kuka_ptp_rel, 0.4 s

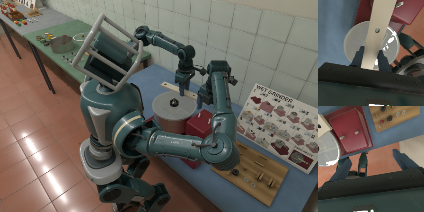R joints 132 58 -101 113 120 -104 46, 359 -251 355, 0 0 -100, 18 -98 0, 110. L joints 119 12 -95 93 119 -90 15, 388 -18 310, 0 1 -100, -91 -42 0, 35. Torso joints 327. Base. Camera -117 -727 952, 34 68 -65, 88 -48 -4

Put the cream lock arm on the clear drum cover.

R: PTP_REL {A1 0.09, A2 -0.25, A3 0.08, A4 -0.20, A5 0.15, A6 -0.13, A7 0.08}
L: PTP_REL {A1 -0.87, A2 -11.40, A3 1.53, A4 -10.93, A5 0.11, A6 -1.00, A7 -8.43}
L: GRIP(0.0)
SET_torso({t1 -1.2})
